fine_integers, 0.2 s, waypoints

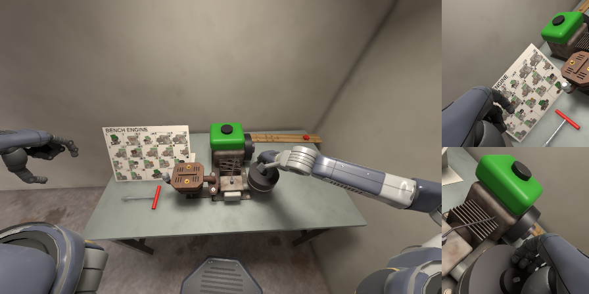R 487 -150 192, 0 -1 -100, 95 31 0, 52, tips 15 13 124, 21 80 126, 4 80 125, -13 80 121, -28 83 109. L 297 434 423, 0 -1 -100, -98 18 0, 44, tips 15 -6 120, 15 -88 122, 7 -44 74, -10 -40 66, -21 -39 59. Base. Head 5 47. Camera 112 7 730, 68 6 -73, 8 -100 0
48742,-14983,19198,18455,25327,-74,5179,1491,1340,12442,2149,8000,12567,382,8037,12513,-1275,8035,12143,-2776,8297,10932,29691,43385,42325,20119,-24025,39,4449,1506,-612,12045,1465,-8771,12179,662,-4351,7365,-971,-4033,6587,-2149,-3937,5944,0,0,0,817,8205

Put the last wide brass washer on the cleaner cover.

48748,-14942,20644,18455,25327,-74,5198,1502,1381,12442,2141,7953,12568,384,8044,12509,-1272,8056,12145,-2770,8317,10929,29680,43375,42333,20119,-24026,37,4460,1509,-604,12042,1478,-8679,12123,663,-4349,7357,-972,-4036,6600,-2132,-3937,5947,-11,2,-3,813,8205
